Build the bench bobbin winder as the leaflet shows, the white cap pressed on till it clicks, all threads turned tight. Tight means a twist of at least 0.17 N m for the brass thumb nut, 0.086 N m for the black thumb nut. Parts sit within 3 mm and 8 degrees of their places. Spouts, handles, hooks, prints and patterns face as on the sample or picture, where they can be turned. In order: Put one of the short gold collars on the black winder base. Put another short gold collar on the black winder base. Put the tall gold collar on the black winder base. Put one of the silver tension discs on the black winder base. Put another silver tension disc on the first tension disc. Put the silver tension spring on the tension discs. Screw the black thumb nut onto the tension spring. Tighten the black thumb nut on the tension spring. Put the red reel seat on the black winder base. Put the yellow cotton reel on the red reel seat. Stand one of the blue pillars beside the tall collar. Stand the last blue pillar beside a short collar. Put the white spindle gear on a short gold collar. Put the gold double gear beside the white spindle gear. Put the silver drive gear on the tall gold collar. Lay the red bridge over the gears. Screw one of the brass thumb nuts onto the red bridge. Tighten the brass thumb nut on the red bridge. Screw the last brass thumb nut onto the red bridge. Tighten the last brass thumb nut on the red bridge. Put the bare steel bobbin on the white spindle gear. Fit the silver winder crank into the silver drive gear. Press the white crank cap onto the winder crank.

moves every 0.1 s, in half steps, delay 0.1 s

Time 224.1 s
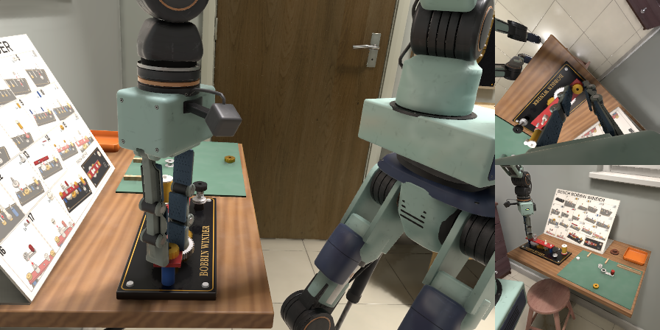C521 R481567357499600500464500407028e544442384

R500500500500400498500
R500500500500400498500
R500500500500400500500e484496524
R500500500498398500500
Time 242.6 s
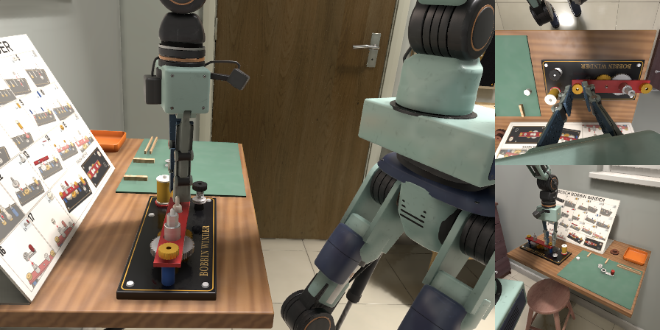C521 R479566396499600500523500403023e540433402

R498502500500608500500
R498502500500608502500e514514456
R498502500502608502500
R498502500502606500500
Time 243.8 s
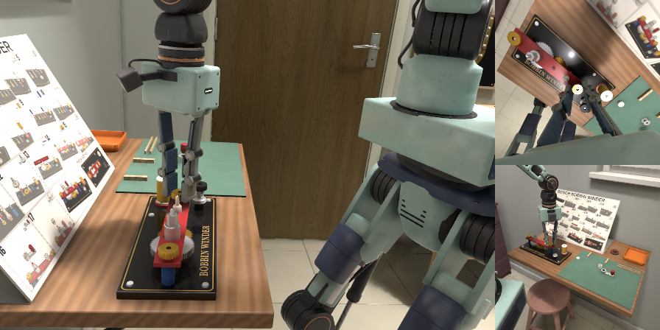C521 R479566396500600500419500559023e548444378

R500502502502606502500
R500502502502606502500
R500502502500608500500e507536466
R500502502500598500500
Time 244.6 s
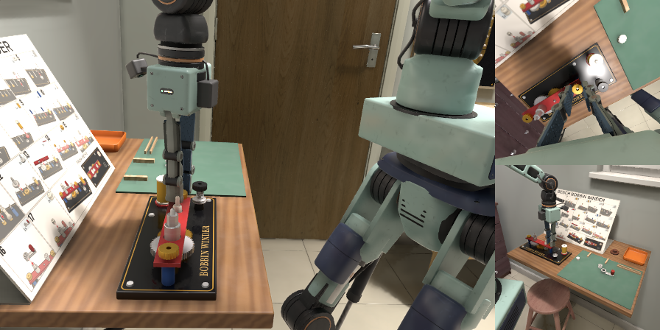C521 R479566396500600500524500597023e551454367

hold
R500502502500494500510
R500502502500456500505
R500500500500414500500
R500496498500396500500
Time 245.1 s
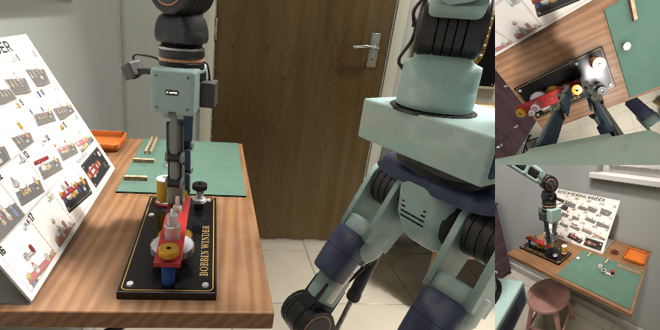C521 R479566396500600500502500600028e551453368

R500496498500390500500e495472527
R500496500500392500500
R500496500500392500500
R498496500500392500500
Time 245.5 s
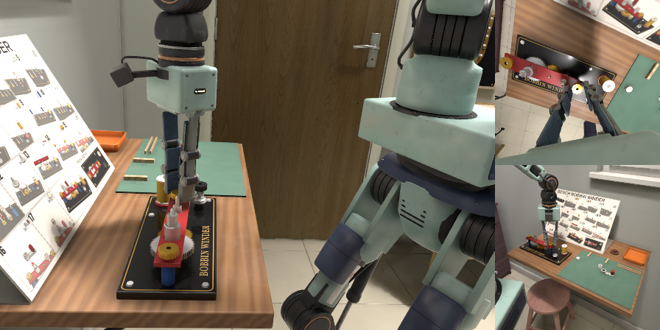C521 R479566396500600500429500570028e549447375

R500498500500390500500
R500500498500392500500
R500500500500392500500
R500500500500392500500
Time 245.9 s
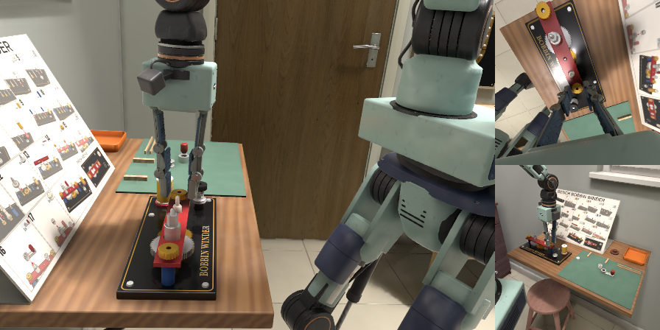C521 R478565396499600500400499495028e547440383

R500500500500392500500e490484531
R502500500500392500500
R502500500500392500500
R500498500500394498500
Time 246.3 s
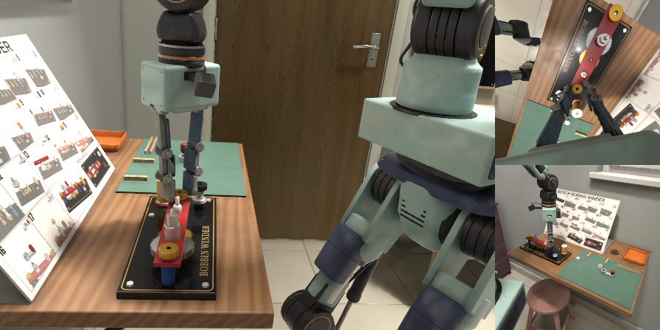C521 R479565396499600500436499424028e544436391

R500500500500394498500
R500500500500392500500
R500500500500392500500
R500500500500394500500
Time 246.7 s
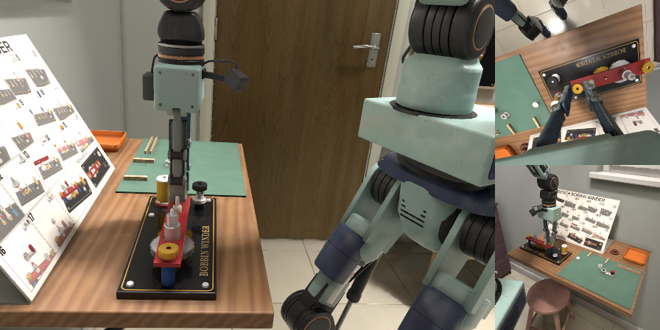C521 R479565396499600500511500401028e541433399

R500500500500392500500
R500500500500392500500e491496528
R500500500500392500500
R500500500500392500500
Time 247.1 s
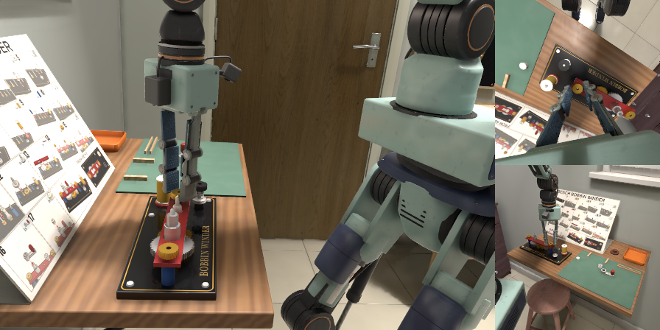C521 R479565395499600500581501441028e539432406

R500498502500394498500
R500500500500392498500
R500500500500392500500
R500500500500394500500
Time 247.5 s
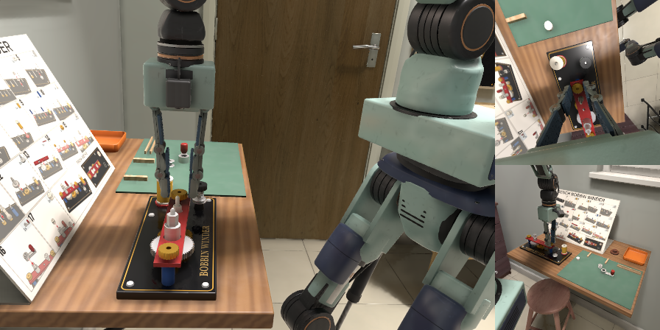C521 R478565396500600500598500518028e536431414

R500500500500392500500
R500502500500392500500
R500500500500392500500e491502528
R500500502500394498500
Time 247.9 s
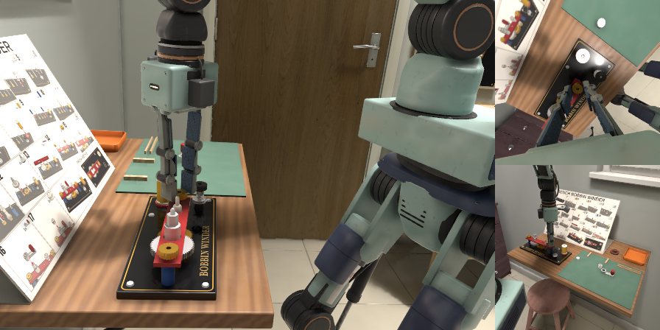C521 R478565396499600500554500584028e534431421

R500500500500392498500
R500502500498392500500
R500502500498400500500e484508542
R500502500500440500500
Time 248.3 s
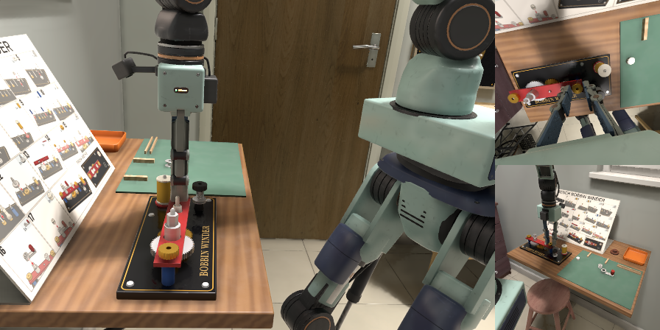C521 R478565396499600500476500597028e531432428

R500502500500478500500
hold
hold
R498500500500546500490
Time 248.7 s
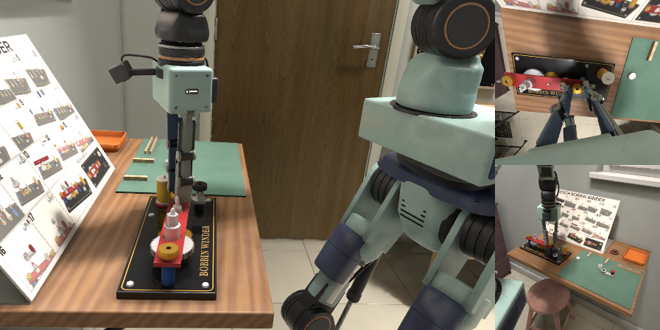C521 R479565396499600500458500591028e530433431

R500500500500592500500
R500498500500608500500
R500498502500608500500
R500498502500608500500
